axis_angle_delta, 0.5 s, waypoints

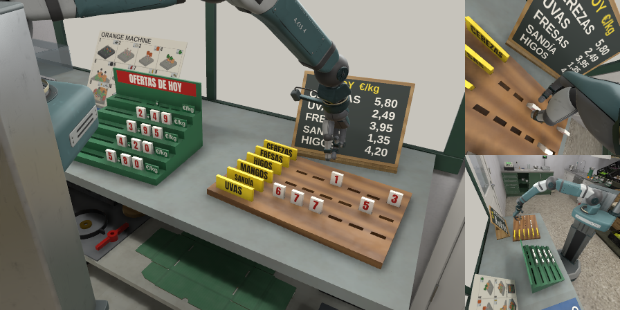R 386 -595 103, -34 8 -94, 73 -61 -31, 12, tips 15 28 125, 15 66 126, 6 44 74. Base. Camera -441 -326 567, 87 -1 -49, 0 -100 2

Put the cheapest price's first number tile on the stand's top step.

position: -0.8 -2.3 -1.8; rotation: -0.02 0.82 0.58 0.9; gripper: 1.2; thumb: 0.0 0.0 0.0; index: -0.1 0.0 0.0; middle: 0.0 -0.1 -0.1
base: 0.0 0.0 0.0
